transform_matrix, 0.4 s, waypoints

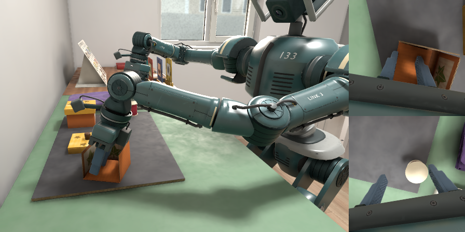R 428 -384 903, 25 6 -97, 20 -98 -1, 82. L 649 -11 839, 30 -15 -94, -58 -81 -6, 35. Base. Camera 754 536 1160, -47 -82 -34, -87 49 3
right matrix: 0.946 0.202 0.255 0.428 0.193 -0.979 0.059 -0.384 0.262 -0.007 -0.965 0.903; gripper: 0.082
left matrix: 0.754 -0.582 0.304 0.649 -0.566 -0.811 -0.149 -0.011 0.333 -0.059 -0.941 0.839; gripper: 0.035
base: 0.000 0.000 0.000

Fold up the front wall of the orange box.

right matrix: 0.959 0.162 0.231 0.418 0.159 -0.987 0.033 -0.403 0.233 0.006 -0.972 0.903
left matrix: 0.754 -0.583 0.303 0.649 -0.567 -0.810 -0.148 -0.011 0.332 -0.060 -0.941 0.838
